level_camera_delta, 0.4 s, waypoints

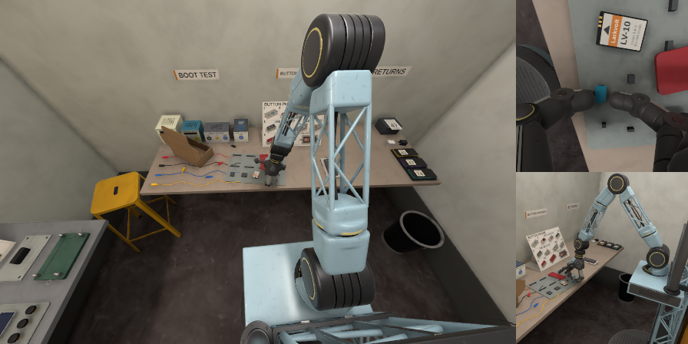R 59 816 588, -15 99 6, 21 -3 98, 15, tips 0 -21 158, 30 124 157, 0 18 161, -30 116 164. Camera 1639, 0 79 61, 100 0 0

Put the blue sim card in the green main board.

R500507500t500500500i500500501m500499500r500505496
